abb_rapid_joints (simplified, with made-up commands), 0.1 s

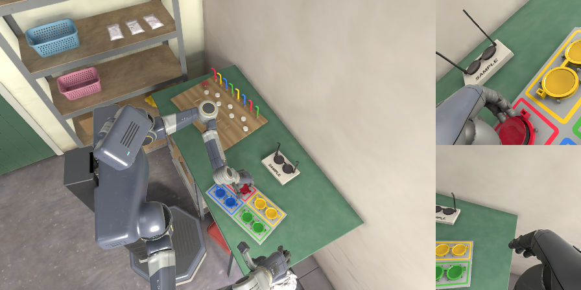R joints 89 85 -51 90 106 -89 10, 421 -396 308, 1 39 -92, 100 6 3, 96, tips 15 -12 123, 21 106 124, 4 106 125, -13 107 122, -28 104 102. L joints 6 85 -105 91 47 -83 106, 488 -26 33, 0 0 -100, -98 -20 0, 42, tips 15 -18 124, 24 -75 125, 6 -75 125, -10 -40 64, -21 -39 57. Torso joints 577. Base. Camera 214 -544 1274, 14 53 -83, 97 -26 0
T_ROB_R: MoveAbsJ [88.6,85.4,-51.0,90.4,105.9,-89.1,9.6], v10, fine, tool0;
T_ROB_R: g_MoveTo 96.0;
T_ROB_R: Set_thumb [14.9,-12.0,123.1];
T_ROB_R: Set_index [21.1,105.6,124.2];
T_ROB_R: Set_middle [4.0,106.3,125.3];
T_ROB_R: Set_ring [-12.5,106.7,121.6];
T_ROB_R: Set_little [-28.2,104.4,102.2];
T_ROB_L: MoveAbsJ [5.5,85.1,-105.3,91.3,47.5,-83.2,106.3], v10, fine, tool0;
T_ROB_L: g_MoveTo 41.9;
T_ROB_L: Set_thumb [15.5,-17.7,124.1];
T_ROB_L: Set_index [24.0,-74.6,125.4];
T_ROB_L: Set_middle [6.3,-74.6,125.2];
T_ROB_L: Set_ring [-9.9,-40.0,63.7];
T_ROB_L: Set_little [-21.5,-39.2,57.4];
Set_torso [576.7];
Set_base [0.0,0.0,0.0];

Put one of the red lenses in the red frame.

T_ROB_L: MoveAbsJ [5.6,84.7,-105.6,91.2,47.0,-82.9,106.4], v30, fine, tool0;
T_ROB_L: g_MoveTo 40.7;
T_ROB_L: Set_index [24.0,-73.9,125.3];
T_ROB_L: Set_ring [-10.0,-40.1,63.9];
T_ROB_L: Set_little [-21.1,-39.2,58.0];
Set_base [-0.1,-0.1,0.0];
